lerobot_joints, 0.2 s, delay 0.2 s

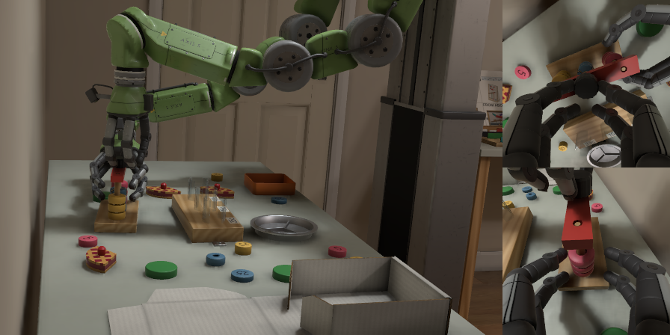R joints 5 18 22 36 88 -93 19, 599 -32 49, 16 83 -53, 98 -19 0, 47, tips 18 -32 147, 18 32 147, -18 32 147, -18 -33 147. L joints -17 23 35 47 49 -133 123, 590 45 130, 0 0 -100, -54 -84 0, 26, tips 18 21 147, 18 -22 147, -18 -15 145, -18 16 145. Torso joints 716. Base. Camera 778 1387 418, -31 -93 -21, -95 30 7
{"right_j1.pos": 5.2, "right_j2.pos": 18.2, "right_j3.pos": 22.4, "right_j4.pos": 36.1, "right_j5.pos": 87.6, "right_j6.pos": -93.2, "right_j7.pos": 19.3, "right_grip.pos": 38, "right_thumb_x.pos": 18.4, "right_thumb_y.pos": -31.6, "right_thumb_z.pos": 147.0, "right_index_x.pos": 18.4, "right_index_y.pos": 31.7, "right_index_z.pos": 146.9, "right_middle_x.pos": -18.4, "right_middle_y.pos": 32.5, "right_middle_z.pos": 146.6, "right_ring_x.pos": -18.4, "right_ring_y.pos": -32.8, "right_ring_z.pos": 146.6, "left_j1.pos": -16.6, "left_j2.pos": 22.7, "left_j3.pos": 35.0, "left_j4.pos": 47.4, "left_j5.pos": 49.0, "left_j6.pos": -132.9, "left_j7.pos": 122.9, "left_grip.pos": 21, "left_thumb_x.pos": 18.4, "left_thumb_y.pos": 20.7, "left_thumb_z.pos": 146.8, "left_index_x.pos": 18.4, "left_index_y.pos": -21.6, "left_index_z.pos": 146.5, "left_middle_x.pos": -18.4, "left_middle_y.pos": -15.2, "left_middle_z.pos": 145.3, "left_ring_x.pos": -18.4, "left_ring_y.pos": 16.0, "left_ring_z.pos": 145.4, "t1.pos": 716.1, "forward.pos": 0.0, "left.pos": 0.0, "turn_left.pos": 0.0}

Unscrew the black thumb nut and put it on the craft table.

{"right_j1.pos": 5.0, "right_j2.pos": 18.0, "right_j3.pos": 21.8, "right_j4.pos": 36.0, "right_j5.pos": 87.1, "right_j6.pos": -92.8, "right_j7.pos": 18.5, "right_grip.pos": 38, "right_thumb_x.pos": 18.4, "right_thumb_y.pos": -31.6, "right_thumb_z.pos": 147.0, "right_index_x.pos": 18.4, "right_index_y.pos": 32.4, "right_index_z.pos": 147.0, "right_middle_x.pos": -18.4, "right_middle_y.pos": 33.2, "right_middle_z.pos": 146.5, "right_ring_x.pos": -18.4, "right_ring_y.pos": -46.2, "right_ring_z.pos": 148.6, "left_j1.pos": -17.7, "left_j2.pos": 21.0, "left_j3.pos": 40.7, "left_j4.pos": 41.8, "left_j5.pos": 47.1, "left_j6.pos": -130.0, "left_j7.pos": 153.1, "left_grip.pos": 23, "left_thumb_x.pos": 18.2, "left_thumb_y.pos": 22.1, "left_thumb_z.pos": 147.2, "left_index_x.pos": 18.4, "left_index_y.pos": -22.4, "left_index_z.pos": 147.3, "left_middle_x.pos": -18.4, "left_middle_y.pos": -17.4, "left_middle_z.pos": 146.0, "left_ring_x.pos": -18.4, "left_ring_y.pos": 18.1, "left_ring_z.pos": 146.1, "t1.pos": 715.6, "forward.pos": 0.0, "left.pos": -0.1, "turn_left.pos": 0.0}
